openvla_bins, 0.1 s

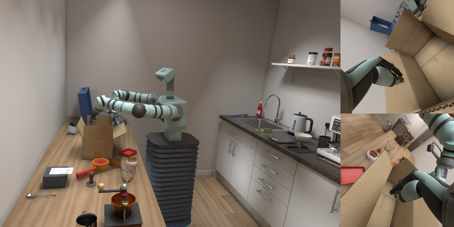R -430 52 1868, -17 95 25, 0 25 -97, 0, tips 11 44 100, 19 37 103, 2 41 105. L -549 68 1719, -35 94 6, 48 23 -85, 0, tips 14 -38 104, 17 -52 106, 3 -41 105. Base. Camera 733, 9 -97 -21

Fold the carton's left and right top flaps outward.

112 128 135 129 136 127 0 128 128 128 128 128 128 128 128 128 138 134 126 132 123 114 2 128 128 128 128 129 128 128 128 128 128 128 128
